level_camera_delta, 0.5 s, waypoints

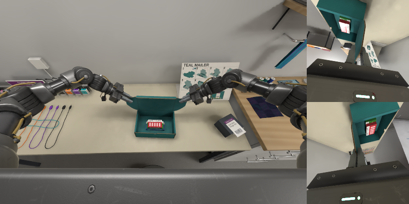R 172 578 414, -74 67 0, -3 -3 -100, 2. L -140 579 422, 74 67 -4, 3 3 100, 16. Base. Head 0 55. Camera 787, 0 82 57, 100 0 0

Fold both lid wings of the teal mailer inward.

R500500500500500500498 L500500499500500500484
